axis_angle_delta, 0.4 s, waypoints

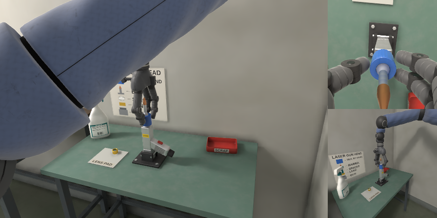R 646 -468 192, 0 0 -100, 89 -46 0, 38, tips 0 -31 177, 15 29 178, -15 30 178. Base. Camera -152 -473 525, 93 -7 -36, -10 -99 -6

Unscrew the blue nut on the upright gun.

position: -0.2 0.0 -0.1; rotation: -0.04 -0.13 0.99 0.2; gripper: 2.7; thumb: 0.0 0.5 0.0; index: 0.0 -0.5 0.0; middle: 0.0 -0.5 0.0
base: 0.0 0.0 0.0
